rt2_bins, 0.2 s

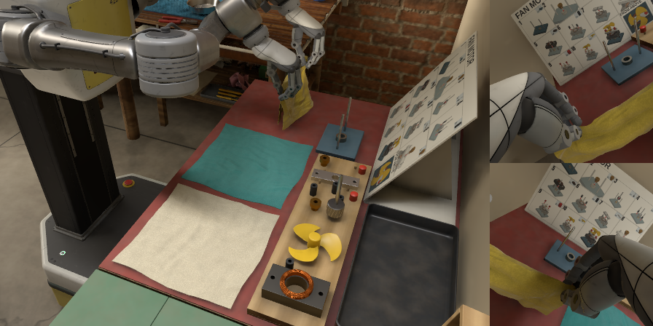R 571 102 119, 3 6 -100, 100 0 3, 0, tips 18 44 133, 24 59 135, 6 62 135, -11 55 131. L 576 285 119, 3 -6 -100, -100 0 -3, 0, tips 18 -46 133, 24 -61 135, 7 -59 135, -11 -54 132. Base. Camera 855 -846 677, -29 72 -63, 92 38 1

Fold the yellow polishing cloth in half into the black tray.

0 131 128 136 128 128 128 255 128 128 128 128 128 128 128 128 128 128 128 128 130 128 136 128 128 128 255 128 128 128 128 128 128 128 128 128 128 128 128 128 128 128
